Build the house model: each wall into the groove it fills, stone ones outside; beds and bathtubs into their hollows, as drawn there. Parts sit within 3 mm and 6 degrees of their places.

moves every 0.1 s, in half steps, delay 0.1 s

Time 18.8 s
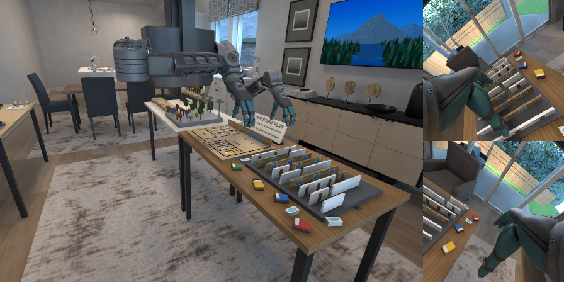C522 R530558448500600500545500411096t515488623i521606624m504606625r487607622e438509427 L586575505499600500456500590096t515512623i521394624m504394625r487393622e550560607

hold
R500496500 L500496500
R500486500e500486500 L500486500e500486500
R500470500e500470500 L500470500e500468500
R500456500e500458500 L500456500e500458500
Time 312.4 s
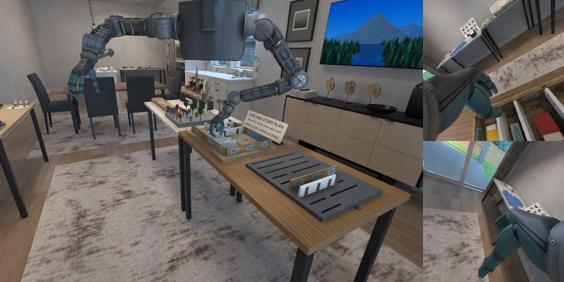C522 R370541485500600500483500402096t515488623i521606624m504606625r487607622e366466595 L513607542501600499580500560035t515478625i524429625m506428625r490460566e617528551

L556500403498464500500
L558500405498466502500
L562500404498466502500
L566500406498466500500
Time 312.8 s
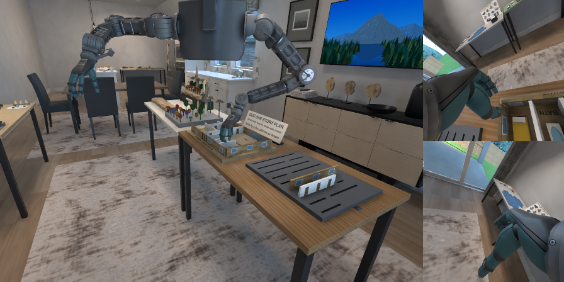C522 R370541485500600500483500402096t515488623i521606624m504606625r487607622e366466595 L525607521500600499562501579035t515478625i524429625m506428625r490460566e624522546

L567500410498466500500
L569500414498466500500
L573500416498466500500
L575500415498466500500e520472474
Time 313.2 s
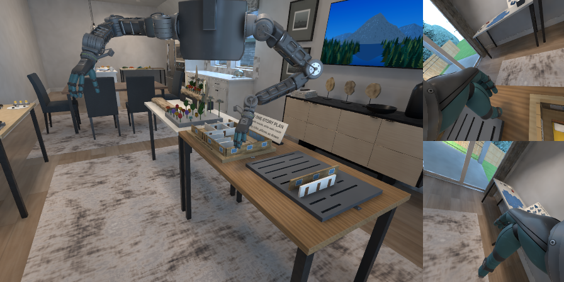C522 R370541485500600500483500402096t515488623i521606624m504606625r487607622e366466595 L542608500500600498537502593035t515478625i524429625m506428625r490460566e630515541

L577500417498466500500e518472474
L579500419498466500500e516472479
L582500425498466500500e514472481
L584500425498466500500
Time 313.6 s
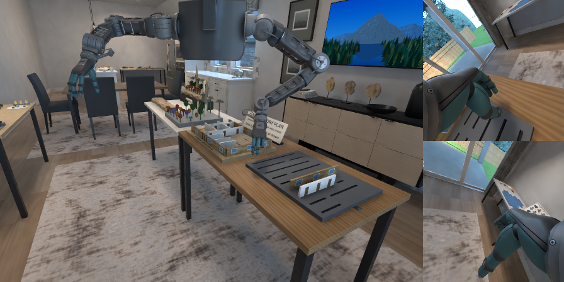C522 R370541485500600500483500402096t515488623i521606624m504606625r487607622e366466595 L559608483500600497512503599035t515478625i524429625m506428625r490460566e633509536

L586500426498466500500
L588500430498466498500
L591500434498466498500
L591500434498466500500
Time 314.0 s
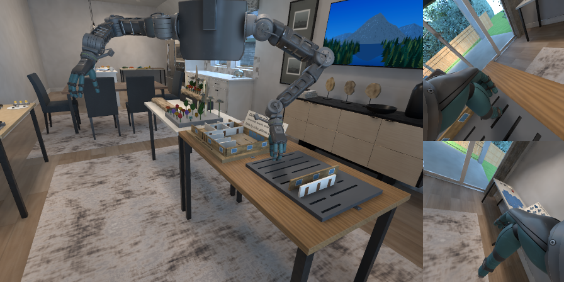C522 R370541485500600500483500402096t515488623i521606624m504606625r487607622e366466595 L578608468501600496487504599035t515478625i524429625m506428625r490460566e636504533

L591500434498466500500
L591500434498466498500
L591500434498470498500e502490482
L591500434500478500500
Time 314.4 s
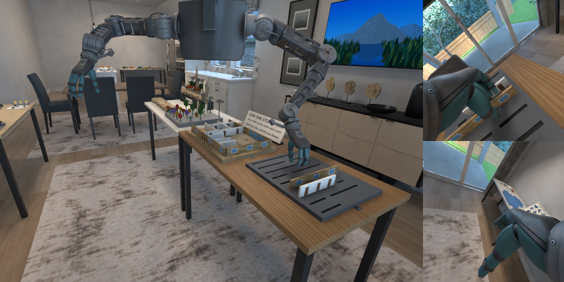C522 R370541485500600500483500402096t515488623i521606624m504606625r487607622e366466595 L598608454503600496463505593035t515478625i524429625m506428625r490460566e636502530

L587508436500484500500
L576522445500490498500
L551532464
L525528484
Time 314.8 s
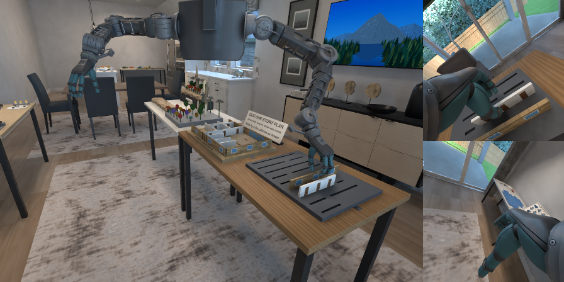C522 R370541485500600500483500402096t515488623i521606624m504606625r487607622e366466595 L614611443503600496456505590035t515478625i524429625m506428625r490460566e635504527

L506520498
hold
L498502500
hold
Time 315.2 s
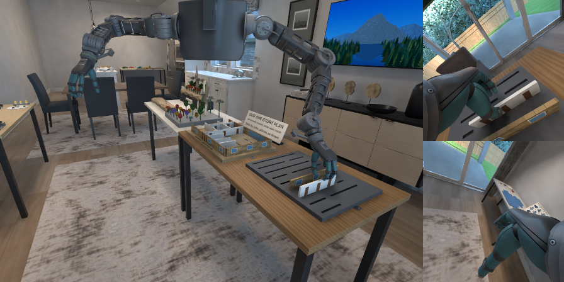C522 R370541485500600500483500402096t515488623i521606624m504606625r487607622e366466595 L615614442504600496456505590035t515478625i524429625m506428625r490460566e634506528

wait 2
L500520500498500500500t500494500i500504500m500505500
L500540500
L498544500t500494500i500504500
L500534498500498500500t499495500i500504500m500505500
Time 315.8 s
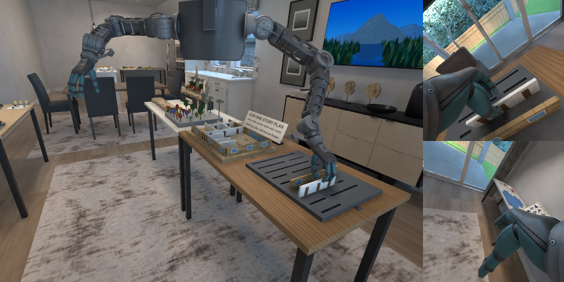C522 R370541485500600500483500402096t515488623i521606624m504606625r487607622e366466595 L614618442503600495456506590028t516474625i524432625m506432625r490460566e632510528

L502520500t499495500i500504500
L500508502t500495500i500504500m500505500
Lt500495500i500504500m500505500
Lt500495500i500504500m500505500
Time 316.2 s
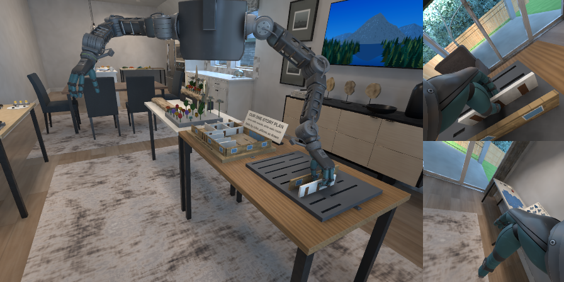C522 R370541485500600500483500402096t515488623i521606624m504606625r487607622e366466595 L614623442503600495456506589017t515469625i524436625m506437625r490460566e629514528

Lt500495500i500505500m500505500
Lt500495500i500505500m500505500
Lt500494500i500505500m500505500
Lt500499499i500505500m501500500
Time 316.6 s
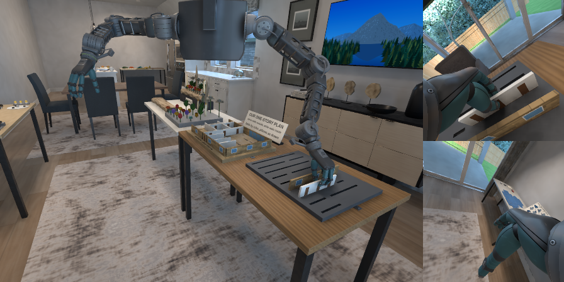C522 R370541485500600500483500402096t515488623i521606624m504606625r487607622e366466595 L614623442503600495456506589006t515463625i524442625m506443626r490460566e629514528

Lt500495499i499501500m500501499
Lt501489496i499503498m500504497r500500499
Lt502482494i498505497m499508496r500500497
Lt502480493i498508497m499509496
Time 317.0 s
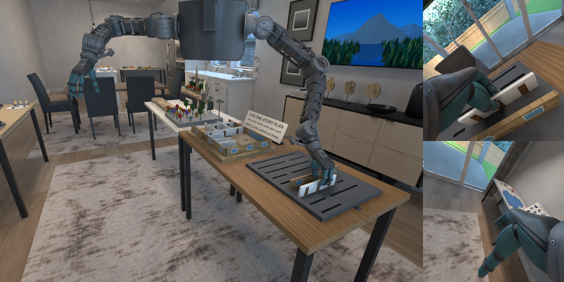C522 R370541485500600500483500402096t515488623i521606624m504606625r487607622e366466595 L614623442503600495456506589005t515463625i524443626m506443625r490460566e629514528

Li498509497r500500497
Lr500500497
L500496500m500510496
L500480500r500500497
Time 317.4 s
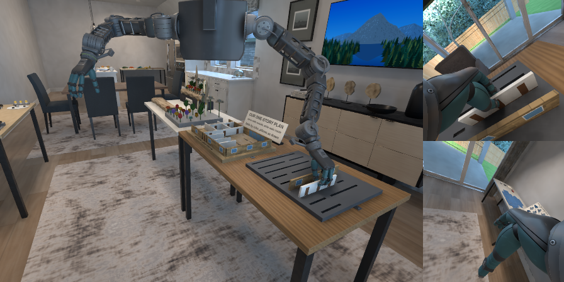C522 R370541485500600500483500402096t515488623i521606624m504606625r487607622e366466595 L614623442503600495456506589003t515461625i523443625m506443625r490460561e629514528

L500460500
L496432500r500499497
L484412503e537424489
L459412514500502500500
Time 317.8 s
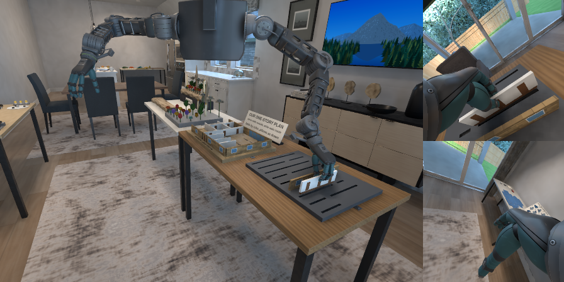C522 R370541485500600500483500402096t515488623i521606624m504606625r487607622e366466595 L614615442503600495455506589003t515461625i524443625m507443626r490459559e633508528

L434428524500504500500r500499498
L411460534500510502500
L401484535500518502500
L395498537500526500500
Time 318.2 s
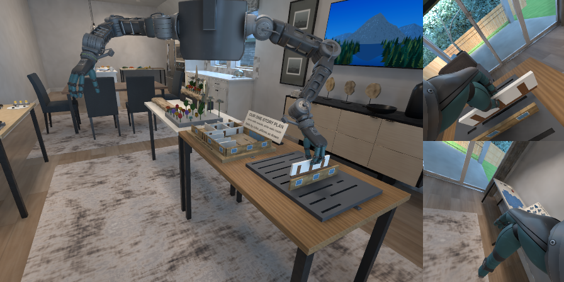C522 R370541485500600500483500402096t515488623i521606624m504606625r487607622e366466595 L602600447503600494459506591003t515461625i524443625m507443626r490458556e637498527

L393500539500532500500
L393500539500536500500
L395500539500538500500
L397500541500538500500e484530501
